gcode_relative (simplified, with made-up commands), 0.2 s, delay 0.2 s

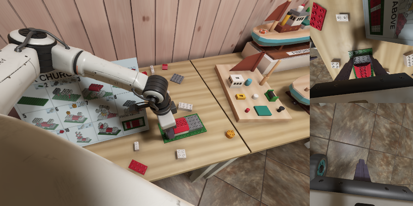R 73 -423 333, 19 -27 -94, -5 -96 26, 0. L 422 103 768, 15 -16 -98, 75 66 0, 62. Base. Head 25 52. Camera 136 32 1306, 56 26 -79, 42 -91 0

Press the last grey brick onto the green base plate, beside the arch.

T2 G91 G1 X0.1 Y-0.1 Z0.3 A0.0 B0.0 C0.0 S72.5
